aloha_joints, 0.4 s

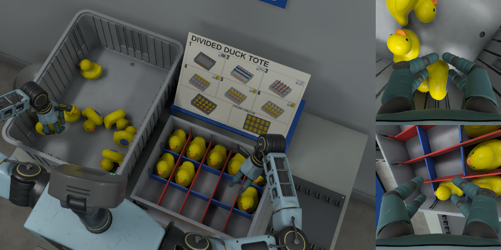R joints 50 57 -58 94 -89 99 -132, 407 -267 142, -35 22 -91, 90 -21 -39, 47, tips 19 -32 131, 19 32 131, -19 32 130, -19 -32 131. L joints 51 90 -78 109 87 -62 44, 364 416 98, 1 -10 -99, -90 -43 3, 5, tips 18 14 127, 19 -7 125, -19 -25 131, -19 26 131. Torso joints 680. Base. Camera -112 -323 1699, 37 18 -91, 40 -92 -1
[0.894, 1.579, -1.361, 1.909, 1.515, -1.082, 0.770, 0.04, 0.018, 0.014, 0.127, 0.019, -0.007, 0.125, -0.019, -0.025, 0.131, -0.019, 0.026, 0.131, 0.866, 0.989, -1.014, 1.641, -1.557, 1.722, -2.312, 0.42, 0.019, -0.032, 0.131, 0.019, 0.032, 0.131, -0.019, 0.032, 0.130, -0.019, -0.032, 0.131, 0.680, 0.000, 0.000, 0.000]

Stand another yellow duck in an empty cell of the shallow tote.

[0.981, 1.510, -1.223, 1.973, 1.805, -1.296, -0.017, 0.05, 0.018, 0.013, 0.127, 0.019, -0.008, 0.126, -0.019, -0.007, 0.125, -0.019, 0.006, 0.124, 0.844, 0.897, -0.886, 1.684, -1.283, 1.569, -1.788, 0.42, 0.019, -0.032, 0.131, 0.019, 0.032, 0.131, -0.019, 0.032, 0.131, -0.019, -0.033, 0.131, 0.680, 0.000, 0.000, 0.000]
